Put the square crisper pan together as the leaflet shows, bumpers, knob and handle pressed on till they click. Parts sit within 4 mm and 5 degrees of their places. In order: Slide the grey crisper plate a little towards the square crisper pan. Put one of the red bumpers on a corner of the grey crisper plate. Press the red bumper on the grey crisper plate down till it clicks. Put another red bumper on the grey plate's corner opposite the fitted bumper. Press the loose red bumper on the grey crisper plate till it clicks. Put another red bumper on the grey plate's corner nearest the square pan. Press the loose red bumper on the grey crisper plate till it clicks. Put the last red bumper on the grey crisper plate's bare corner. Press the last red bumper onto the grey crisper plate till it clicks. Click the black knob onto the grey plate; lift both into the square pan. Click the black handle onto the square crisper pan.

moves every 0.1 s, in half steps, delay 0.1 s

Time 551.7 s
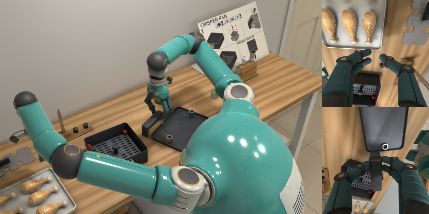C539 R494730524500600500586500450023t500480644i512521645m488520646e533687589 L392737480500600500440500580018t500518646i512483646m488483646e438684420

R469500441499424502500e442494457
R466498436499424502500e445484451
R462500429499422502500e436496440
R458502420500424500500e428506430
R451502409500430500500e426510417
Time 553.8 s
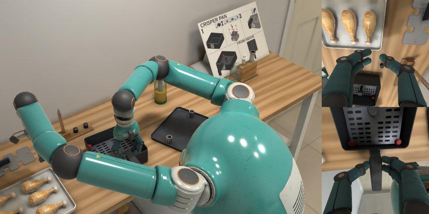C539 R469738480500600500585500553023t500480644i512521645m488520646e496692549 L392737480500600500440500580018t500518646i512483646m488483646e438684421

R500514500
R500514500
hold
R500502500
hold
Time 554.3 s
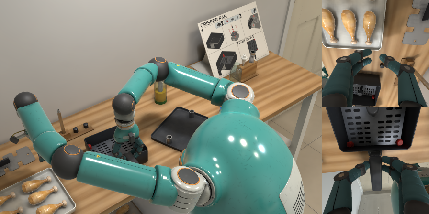C539 R469741480500600500585500553023t500480644i512521645m488520646e496693549 L392737480500600500440500580018t500518646i512483646m488483646e438684421

hold
R500514500
R500526500
R500528500
R500524500
R500524500
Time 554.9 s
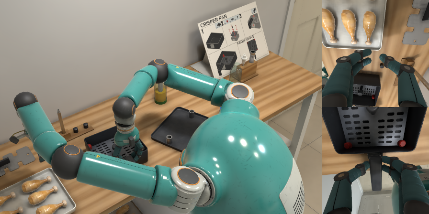C539 R469746480500600500585500553023t500480644i512521645m488520646e495696550 L392737480500600500440500580018t500518646i512483646m488483646e438684421

R501524498
R500530500
R500536500501500498500t500533482i500474490m500472488
R500536500
R500538500
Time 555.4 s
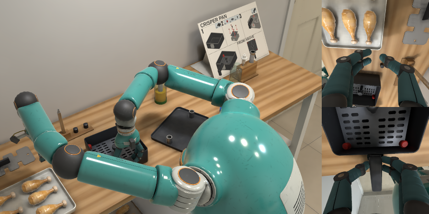C539 R469748480499600499585501553023t500480644i512520645m488520646e495698550 L392737480500600500440500580018t500518646i512483646m488483646e438684421

hold
R499534504
R499524504
R499514504
R501508502
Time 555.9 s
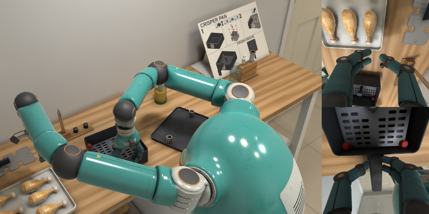C539 R469748480500600500585500553023t500480644i512520645m488520645e495698550 L392737480500600500440500580018t500518646i512483646m488483646e438684421

R502504501
R502504499
R502504499
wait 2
R502498499
R502494499
R502494499
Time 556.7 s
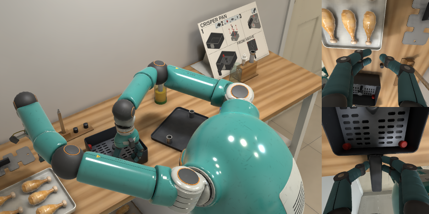C539 R469747480500600500585500553023t500480644i512520645m488520646e495698550 L392737480500600500440500580018t500518646i512483646m488483646e438684421

R502494499
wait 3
R501500498t500518492i500486495m500485495
R501502498t500499500i500499500m500499500
R500502500t500499500i500501500m500501500
Rt500498500i500503500m500503500
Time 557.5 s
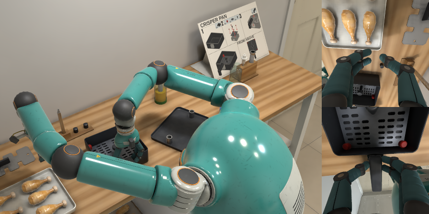C539 R469747480500600500585500553025t500479644i512521646m488521646e495698550 L392737480500600500440500580018t500518646i512483646m488483646e438684421

R500500500t500497500i500503500m500503500
R500496500t500492500i500508500m500508500
R500480500t500490500i500509500m500509500e502482499
R502462501t500492501i500507501e504472499
R505444505e506466500
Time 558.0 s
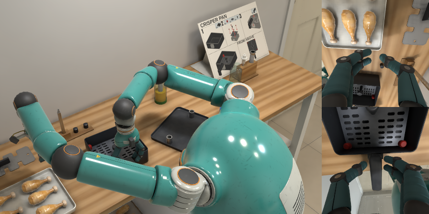C539 R469745480500600500585500553041t500471645i512529646m488529646e495696550 L392737480500600500440500580018t500518646i512483646m488483646e438684421

R507430512e511460505
R511414522i500501500m500501500e523438515
R515406527e531426515 Le500500500
R514420525e524444509
R510444517e517466507
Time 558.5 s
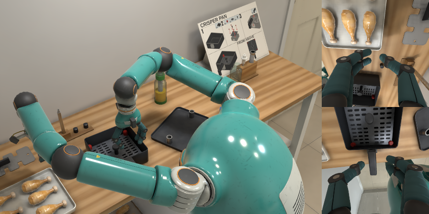C539 R472725484500600500585500553049t500466645i512533647m488532646e500682552 L392737480500600500440500580018t500518646i512483646m488483646e438684421

R504472509
hold
hold
hold
hold
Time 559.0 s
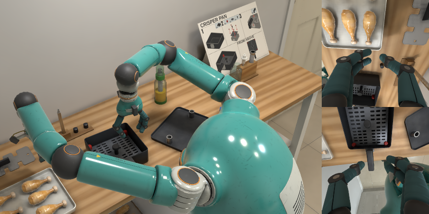C539 R473717486500600500585500553049t500466645i512533647m488533646e502677553 L392737480500600500440500580018t500518646i512483646m488483646e438684421

hold
hold
hold
hold
hold
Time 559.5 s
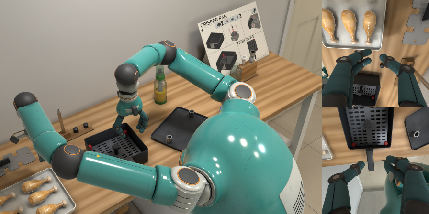C539 R473717486500600500585500553049t500466645i512533647m488533646e502677553 L392737480500600500440500580018t500518646i512483646m488483646e438684421

hold
hold
hold
hold
hold
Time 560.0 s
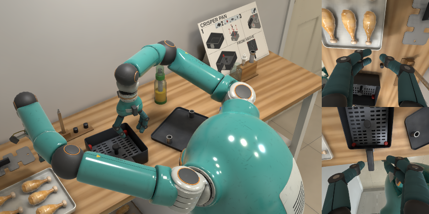C539 R473717486500600500585500553049t500466645i512533647m488533646e502677553 L392737480500600500440500580018t500518646i512483646m488483646e438684421

done
